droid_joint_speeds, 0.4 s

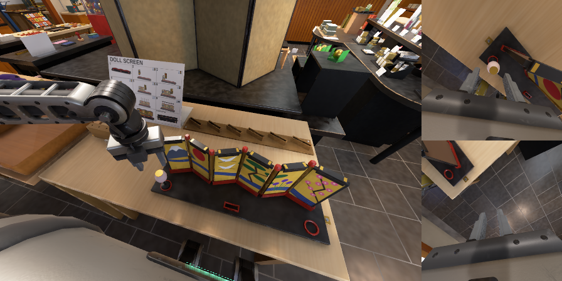R joints 128 78 -118 100 -81 98 -45, 390 -431 262, 0 0 -100, 91 -42 0, 24. L joints 93 75 -99 142 -96 85 98, 283 247 157, 4 1 -100, 51 -86 1, 53. Torso joints 393. Base. Head 16 48. Camera 116 21 505, 64 18 -74, 28 -96 0

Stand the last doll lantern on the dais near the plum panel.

[0.00, 0.00, 0.00, 0.00, 0.00, 0.00, 0.00, 0.77, 0.05, 0.46, 0.11, -0.13, -0.03, 0.08, -0.59, 0.50, 0.000, 0.000, 0.000, 0.000, 0.00, 0.00]
